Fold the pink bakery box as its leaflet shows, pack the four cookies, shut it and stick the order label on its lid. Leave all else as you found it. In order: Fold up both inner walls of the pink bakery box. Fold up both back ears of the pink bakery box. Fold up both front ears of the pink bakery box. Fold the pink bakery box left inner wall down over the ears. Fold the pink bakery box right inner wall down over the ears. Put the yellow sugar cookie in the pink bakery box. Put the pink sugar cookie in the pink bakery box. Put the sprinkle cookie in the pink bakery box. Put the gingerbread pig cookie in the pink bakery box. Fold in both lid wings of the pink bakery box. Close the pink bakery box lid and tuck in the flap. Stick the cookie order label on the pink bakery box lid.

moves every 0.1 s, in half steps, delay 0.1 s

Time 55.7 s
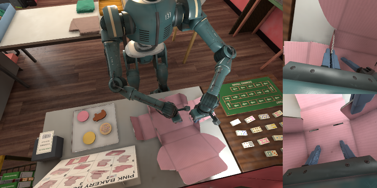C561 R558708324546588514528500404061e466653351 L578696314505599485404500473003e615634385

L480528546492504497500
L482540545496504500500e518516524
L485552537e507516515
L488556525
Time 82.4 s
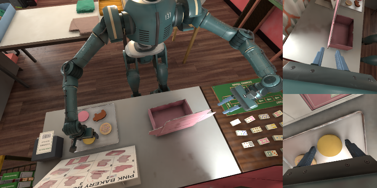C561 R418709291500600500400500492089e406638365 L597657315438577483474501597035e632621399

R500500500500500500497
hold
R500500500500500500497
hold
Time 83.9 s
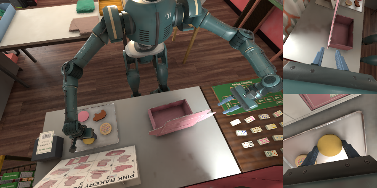C561 R418709291500600500400500492074e406638365 L597657315438577483474501597035e632621399

R500478500
R502454502
R508426503
R522416506500498500500
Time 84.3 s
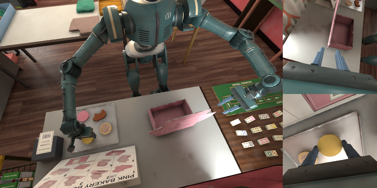C561 R418700292500600500400500492074e404635365 L597657315438577483474501597035e632621399

R559428513500496500500
R598454524500492500500
R626474533500490500500e515504485
R635484536502490500500e528510476
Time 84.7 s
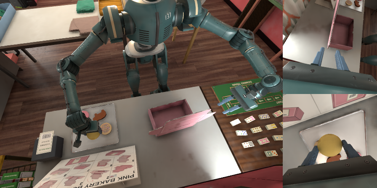C561 R441688297499600499401499486074e404634364 L597657315438577483474501597035e632621399

R639488536502490500500
R640488534500490498500
R639488536500490498500
R639488536500490500500
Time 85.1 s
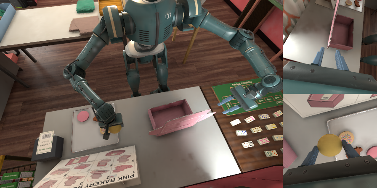C561 R471685305500600499402499479074e415638357 L597657315438577483474501597035e632621399

R639488536500490500500
R637490536502492498500
R636492534502492498500e595508464
R636496534
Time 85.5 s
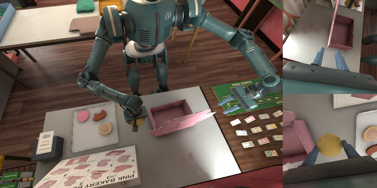C561 R498683311500600500404500473074e434642348 L597657315438577483474501597035e632621399

R634498532500498500500
R632502529
R632502529
R630502531
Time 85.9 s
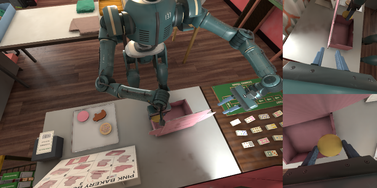C561 R527683317499600500404499473074e459643345 L597657315438577483474501597035e632621399

R624502529
R618504526
R592502522
R561500515
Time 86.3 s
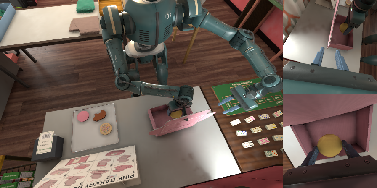C561 R553684323499600500404499473074e482640347 L597657315438577483474501597035e632621399

R530500507
hold
hold
hold
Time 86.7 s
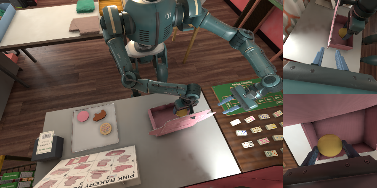C561 R555684323500600499404500473074e485639348 L597657315438577483474501597035e632621399

R500500500
R500504500
R500520500
R500540500
R502564500e501518508
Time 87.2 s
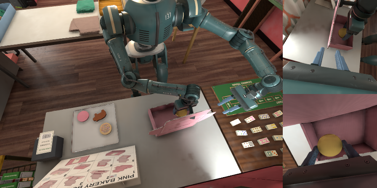C561 R555688323500600499404500472074e485641349 L597657315438577483474501597035e632621399

R502580500
R502576500
R502560500
R500544500
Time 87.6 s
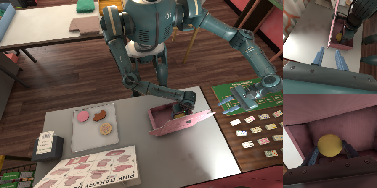C561 R556703323500600500404500472074e486646352 L597657315438577483474500597035e632621399

R500532500
R500518500
hold
hold
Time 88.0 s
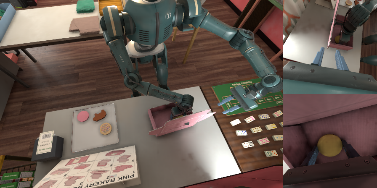C561 R556709323500600499404500472074e487648354 L597657315438577483474501597035e632621399

hold
R500498500500500500515
hold
hold
hold
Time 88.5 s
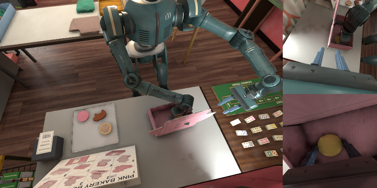C561 R556708323500600499404500472089e487647354 L597657315438577483474501597035e632621399

hold
hold
R500488498
R500466500
R500436500
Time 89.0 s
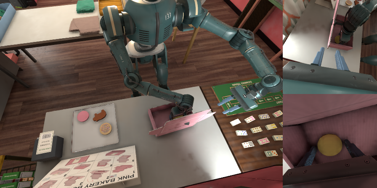C561 R556706323500600499404500472089e486646353 L597657315438577483474501597035e632621399

R500410500
R484402497e478464472
R455414490500498500500
R415440481500496500500
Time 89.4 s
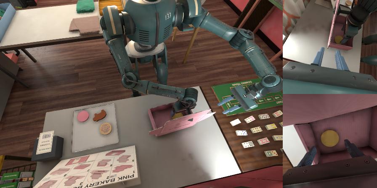C561 R553688323500600499404500472089e481640347 L597657315438577483474501597035e632621399

R382474472500496500500
R360496468502494500500
R354502465502494502500
R354502467500494502500
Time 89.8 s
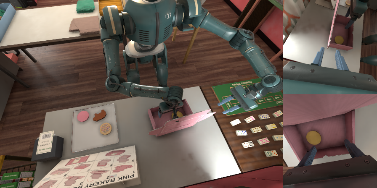C561 R527682317501600499405500469089e455643345 L597657315438577483474500597035e632621399

R354504471500494502500e372494515
R353506481502494500500e373488525
R354508494502492500500
R355510508500490502500
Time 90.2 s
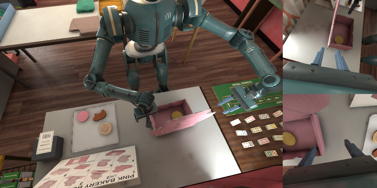C561 R495683313501600500407500464089e427641351 L597657315438577483474500597035e632621399

R356514518500490502500
R353516524500490500500
R355516524500490500500
R355516526500490502500
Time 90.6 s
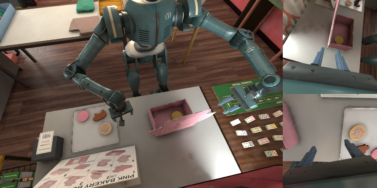C561 R460686318501600499410500456089e402635367 L597657315438577483474501597035e632621399

R355516526500490502500
R355514524500490500500
R355514524500490500500
R359514524500490502500
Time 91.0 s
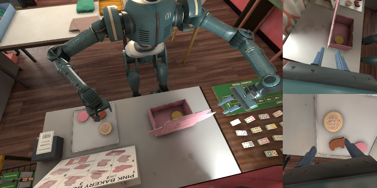C561 R428690324501600499414500449089e387619385 L597657315438577483474501597035e632621399

R364514522500490502500
R386512518500492500500
R416508515500494500500
R451504510500496502500
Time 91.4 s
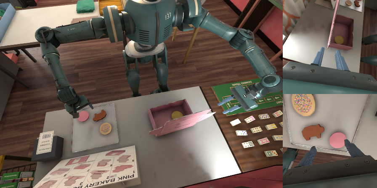C561 R405692328501600499417500445089e383605394 L597657315438577483474501597035e632621399

R480502502
hold
hold
hold
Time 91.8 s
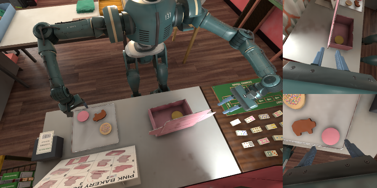C561 R401693329500600499418499443089e383605394 L597657315438577483474501597035e632621399

hold
R500522496500500500503
R501544490
R501556488
R501556488
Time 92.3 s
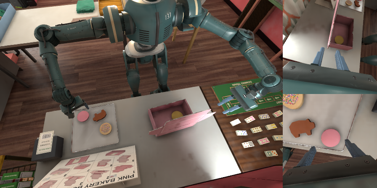C561 R401700327500600499418500443092e384610392 L597657315438577483474501597035e632621399

R501550492
R498540498500500500500
R498522500
hold
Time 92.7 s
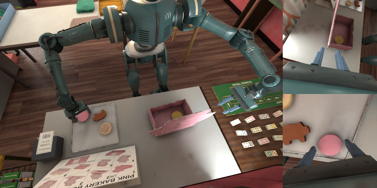C561 R401709326500600500418500443092e385616389 L597657315438577483474501597035e632621399

hold
hold
R500500500500500500497
hold
R500500500500500500497
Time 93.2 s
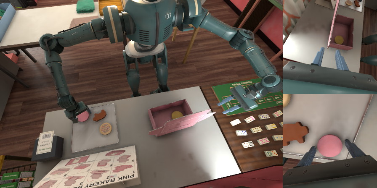C561 R401709326500600499418500443089e385616389 L597657315438577483474501597035e632621399

hold
R502500500500500500497
hold
R500500500500500500497
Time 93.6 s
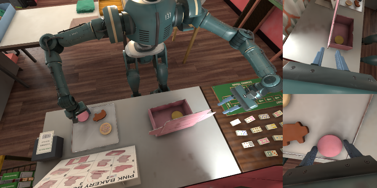C561 R401709326500600499418500443083e385616389 L597657315438577483474501597035e632621399

hold
R500500500500500500497
hold
R500500500500500500497
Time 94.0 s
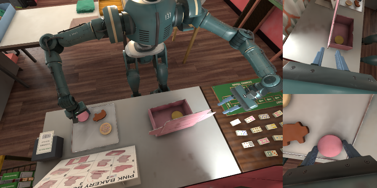C561 R401709326500600499418500443077e385616389 L597657315438577483474501597035e632621399

hold
R500500500500500500497
hold
R500500500500500500497
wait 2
R500476500
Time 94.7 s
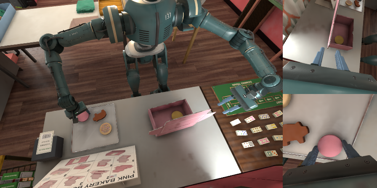C561 R401709326500600499418500443074e385616389 L597657315438577483474501597035e632621399

R502450500
R508426499
R524416496500502500500
R565432491500506500500
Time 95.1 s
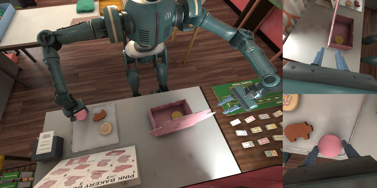C561 R403697326500600499417499444074e383609392 L597657315438577483474501597035e632621399

R607456487500510500500
R634478483502512498500
R642488480502514498500e536574435
R644490480500514500500
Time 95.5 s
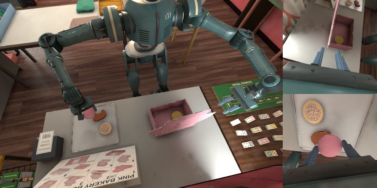C561 R430688322500600500413500451074e388621383 L597657315438577483474501597035e632621399

R646488480500514500500
R648490481500514498500
R646490480500514498500
R644490480500514500500
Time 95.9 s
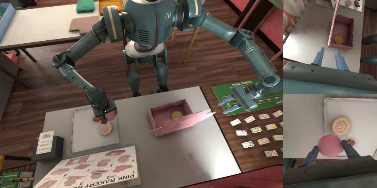C561 R462685317500600500408500461074e404636365 L597657315438577483474501597035e632621399

R646490480500514500500
R646490482500514500500
R646492488500512498500
R643496498500508498500
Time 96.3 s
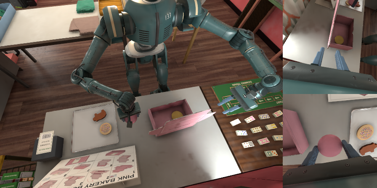C561 R494683313500600500404500470074e430643350 L597657315438577483474501597035e632621399

R640500508e617502468
R635502516500502500500
R623502521
R595504518
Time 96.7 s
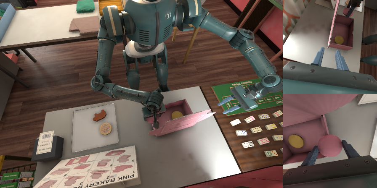C561 R520683315499600500404499473074e455643345 L597657315438577483474501597035e632621399

R565502512
R532502505
R510500501
R500500500
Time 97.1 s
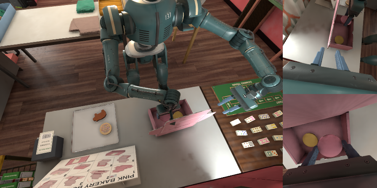C561 R532684317499600500404499473074e463643345 L597657315438577483474501597035e632621399

hold
hold
hold
R500520500
R500542500
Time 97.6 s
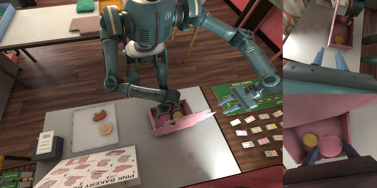C561 R532685317500600500404500473074e463643345 L597657315438577483474501597035e632621399

R500566500
R502580500
R502576500
R502562500
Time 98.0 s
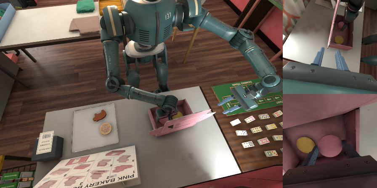C561 R532701317500600500404500472074e464649348 L597657315438577483474501597035e632621399

R500544500
R500530500
R500518500
hold
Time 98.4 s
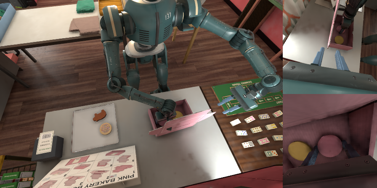C561 R532708317500600500404500472074e464652350 L597657315438577483474501597035e632621399

hold
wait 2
R500498500500502500515
hold
R500500500
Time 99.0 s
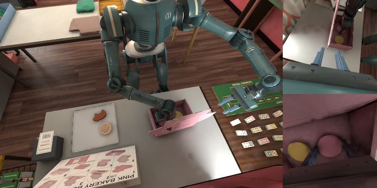C561 R532708317500600500404500473083e464652350 L597657315438577483474501597035e632621399

hold
R500496500
R500478500e495488492
R500452500e491478485
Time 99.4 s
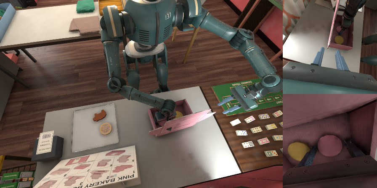C561 R532706317500600500404500473089e464651349 L597657315438577483474501597035e632621399

R500422500
R496404500
R470406495
R441422489500502500500
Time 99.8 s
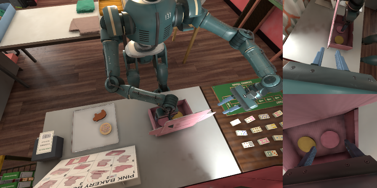C561 R530688316500600499404500473089e461644345 L597657315438577483474501597035e632621399

R401456482500504500500
R370488477500506500500
R355506478500506500500
R355510480500508500500e379490530
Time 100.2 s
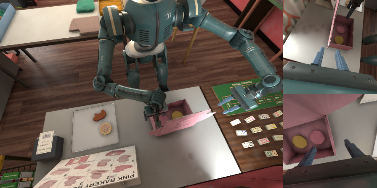C561 R504683312500600499403500477089e439644348 L597657315438577483474501597035e632621399

R355516484502508502500
R357522488502510502500
R358526490500510500500
R356526492500510500500
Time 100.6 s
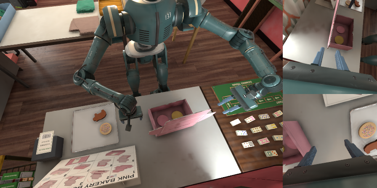C561 R476686310500600500401500483089e415640358 L597657315438577483474501597035e632621399

R362526492500510500500
R374524491500510502500
R406518494500508502500
R436512497500506500500
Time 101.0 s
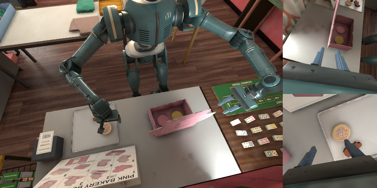C561 R446692309500600500400500491089e401635369 L597657315438577483474501597035e632621399

R468506497
hold
hold
hold
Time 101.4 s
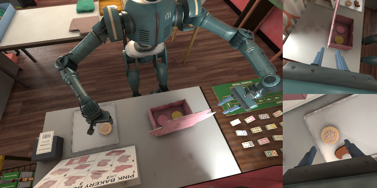C561 R442693308500600500400500492089e399634371 L597657315438577483474501597035e632621399

R499520494500500502503
R497542488
R497556486500500500500
R497558486
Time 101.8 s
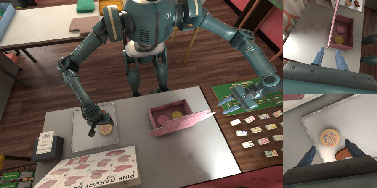C561 R441702306500600500400500492092e401637370 L597657315438577483474501597035e632621399

R499552492
R498540496e506508497
R500522500
hold
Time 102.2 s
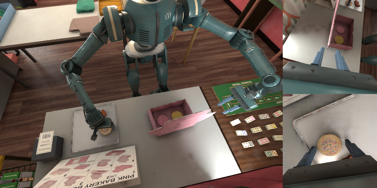C561 R441709305500600500400500492092e403640369 L597657315438577483474501597035e632621399

R500500500
hold
R500500500500500500497
hold
R500500500500500500497
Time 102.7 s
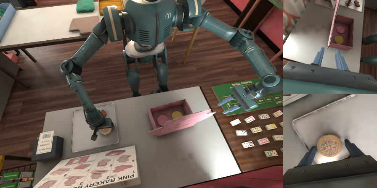C561 R441709305500600499400500492089e403640369 L597657315438577483474501597035e632621399

hold
R500500500500500500497
hold
R500500500500500500497
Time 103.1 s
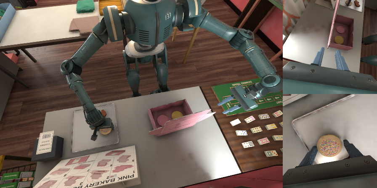C561 R441709305500600499400500492083e403640369 L597657315438577483474501597035e632621399

hold
R500500500500500500497
hold
R500500500500500500497
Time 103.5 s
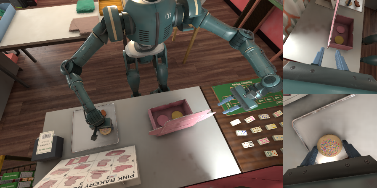C561 R441709305500600499400500492078e403640369 L597657315438577483474501597035e632621399

hold
R500500500500500500497
hold
R500500500500500500497
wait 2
R500478500500500500497
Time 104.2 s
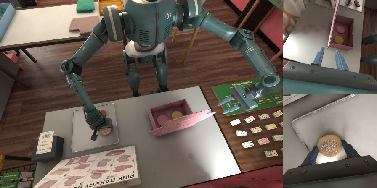C561 R441709305499600500400499492074e403640369 L597657315438577483474501597035e632621399

R502456500
R506432501
R516420503500498500500
R550426506500494500500
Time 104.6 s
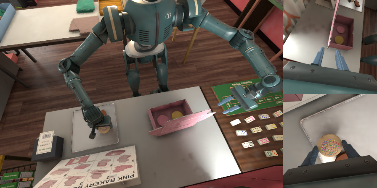C561 R443696305500600499400499492074e401636369 L597657315438577483474501597035e632621399

R587448511502492500500
R615468514502490500500
R627478515500488500500
R633482517500486500500
